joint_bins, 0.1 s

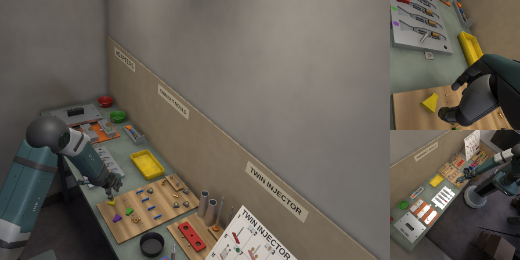R joints 53 37 116 -11 -6, 391 -427 70, -5 -5 -100, 66 -75 1, 23, tips 15 21 124, 15 73 125, 7 43 75. Torso joints 628. Base. Camera -493 -78 1069, 63 -53 -57, -57 -81 12

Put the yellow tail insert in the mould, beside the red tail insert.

128 128 128 128 128 60 128 128 128 128 128 128 128 128 128 128 128 128 128
